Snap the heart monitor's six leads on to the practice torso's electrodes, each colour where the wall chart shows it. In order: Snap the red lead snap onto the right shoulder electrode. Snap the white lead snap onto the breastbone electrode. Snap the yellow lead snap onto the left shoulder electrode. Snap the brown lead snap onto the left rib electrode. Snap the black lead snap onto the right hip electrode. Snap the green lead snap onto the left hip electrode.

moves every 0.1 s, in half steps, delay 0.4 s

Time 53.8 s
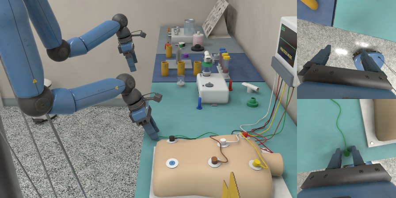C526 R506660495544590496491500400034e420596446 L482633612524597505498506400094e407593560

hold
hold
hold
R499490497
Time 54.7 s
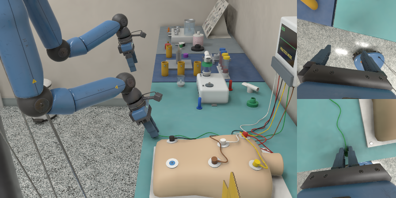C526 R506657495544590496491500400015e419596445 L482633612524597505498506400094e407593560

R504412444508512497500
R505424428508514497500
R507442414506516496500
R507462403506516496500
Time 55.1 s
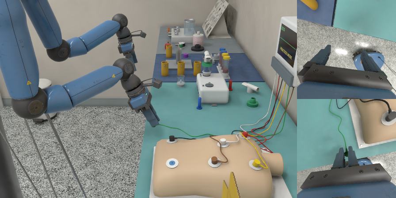C526 R506642489545589496486503401015e417596443 L482633612524597505498506400094e407593560

R507480396509516496500
R507492394509516496500
R507498394506514496500
R507500394506514496500
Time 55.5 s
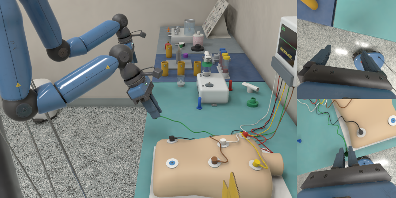C526 R508627472547588497476510403015e412596440 L482633612524597505498506400094e407593560

R507508396506514496500
R509520402505512498500
R509530420504508497500
R510534445
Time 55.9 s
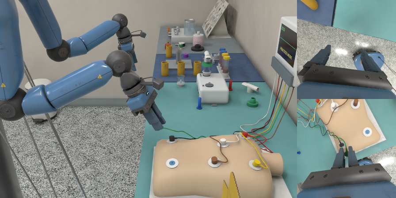C526 R510625449549587498466517408015e405596440 L482633612524597505498506400094e407593560

R506528470500502500500
R502512487500502500500
hold
hold
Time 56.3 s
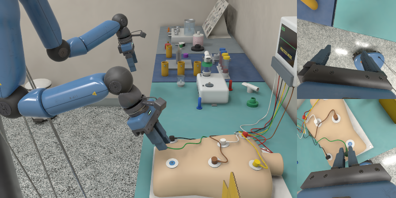C526 R512630430551586498459522411015e405596443 L482633612524597505498506400094e407593560

hold
R500500500
hold
R503502499
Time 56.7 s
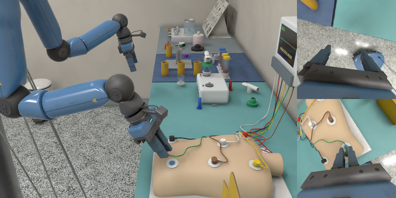C526 R513632427551586498459522412015e406596444 L482633612524597506498506400094e407593560

R513506497
R521512495
R523518494
R522520496
R514516498
R506514501
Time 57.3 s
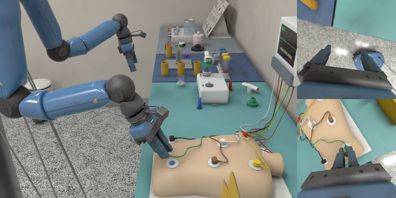C526 R514633427551586498459522412015e407596444 L482633612524597506498506400094e407593560

R501518503
R500522504
R502528505499500502500
R504538506
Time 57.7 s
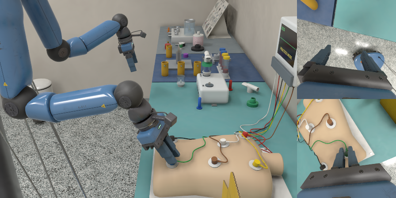C526 R518637426550586498459522412015e411596443 L482633612524597506498506400094e407593560

hold
R503534504
R501526503
R499516502
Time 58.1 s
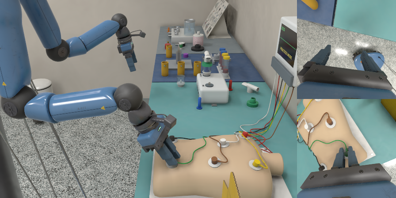C526 R519638426552585497459522412015e411596443 L481633612524597505498506400094e407593560

R500508500
R498502499
R500500500
R500500500
